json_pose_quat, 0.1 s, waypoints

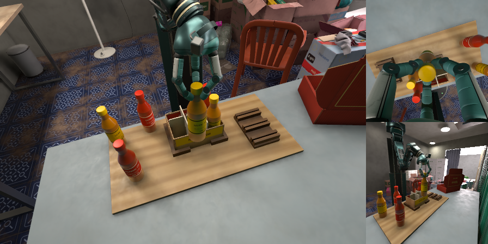R 560 116 1098, 32 1 -95, -40 -91 -14, 19, tips 0 -17 152, 15 9 152, -17 10 152. Base. Camera 913 137 1398, -65 -12 -75, -8 99 -8
{"arm": {"position": [0.560, 0.116, 1.098], "rotation": [0.041, -0.964, 0.212, -0.155], "gripper": 0.019, "thumb": [0.000, -0.017, 0.152], "index": [0.015, 0.009, 0.152], "middle": [-0.017, 0.010, 0.152]}, "base": [0.000, 0.000, 0.000]}

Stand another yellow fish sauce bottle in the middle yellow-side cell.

{"arm": {"position": [0.500, 0.109, 1.113], "rotation": [0.027, -0.964, 0.224, -0.142], "gripper": 0.005, "thumb": [0.000, 0.006, 0.139], "index": [-0.013, -0.007, 0.132], "middle": [0.010, -0.007, 0.132]}, "base": [-0.001, 0.000, 0.000]}
